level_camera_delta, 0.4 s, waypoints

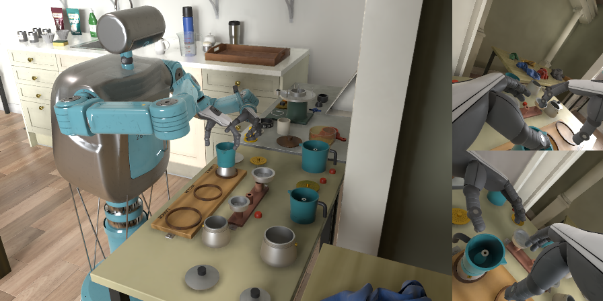R -27 576 1238, 0 100 0, 96 0 -28, 82, tips 15 -1 124, 24 95 125, 7 95 125. L 32 568 1307, -61 31 -73, -77 0 64, 79, tips 15 0 124, 24 -94 126, 6 -94 125. Base. Camera 740, -1 44 90, 100 2 0

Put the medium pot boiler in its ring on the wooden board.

R500500501t500500500i500500500m500500500 L500500501500500501500t500501500i501501499m500500500 B509462500
